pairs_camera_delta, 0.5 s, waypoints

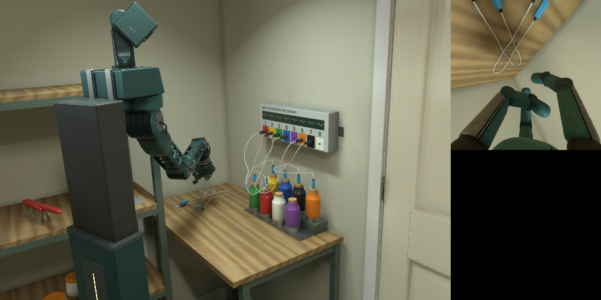R -110 140 1937, -10 47 88, -50 -79 36, 29, tips 0 29 106, 17 10 152, -18 10 152. Base. Camera 755, -5 -97 -25

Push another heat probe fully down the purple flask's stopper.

position x=-28 y=+79 z=-22 rotation rx=-9.4 ry=+23.7 rz=+20.0 thumb thumb_x=+0 thumb_y=+0 thumb_z=+0 index index_x=+1 index_y=+0 index_z=+0 middle middle_x=-1 middle_y=+0 middle_z=+0 | base forward=+0 left=+0 turn_left=+0.0
